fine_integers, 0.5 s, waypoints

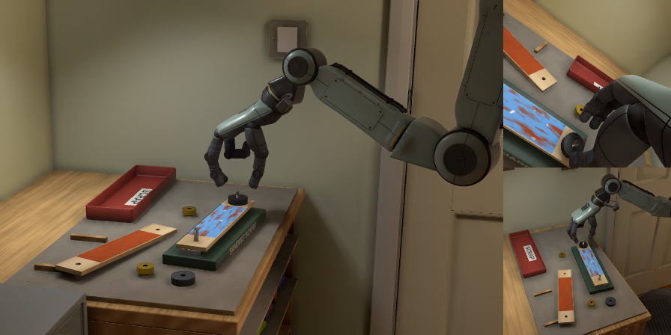R 581 45 948, 1 0 -100, 98 19 1, 48, tips 19 23 149, 31 89 150, 8 90 150, -13 48 79. Camera -190 1415 1407, 46 -85 -27, -88 -48 2
58083,4475,94831,19942,24191,101,4759,1915,2291,14871,3085,8941,15030,804,8980,15024,-1339,4812,7947

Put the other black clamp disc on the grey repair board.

57787,4383,92458,19976,24230,24,4811,1925,2290,14868,3082,8950,15028,800,8989,15020,-1339,4812,7959
